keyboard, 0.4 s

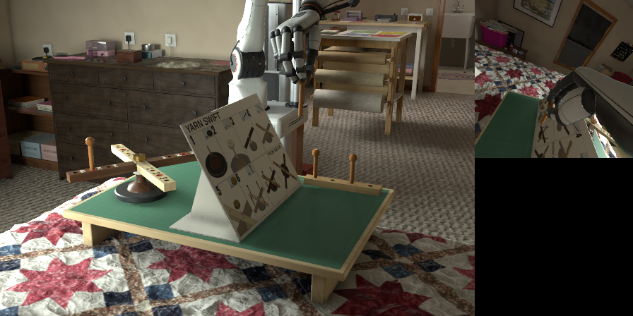R 167 231 1420, 1 94 -35, -63 -26 -73, 11, tips 21 51 176, 35 85 178, 8 82 177, -14 60 80, -31 59 72. Base. Camera 1348, 0 30 95, 100 0 0

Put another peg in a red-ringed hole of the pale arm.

> a83 r39 s8 e7 x11 index 0 -2 -2
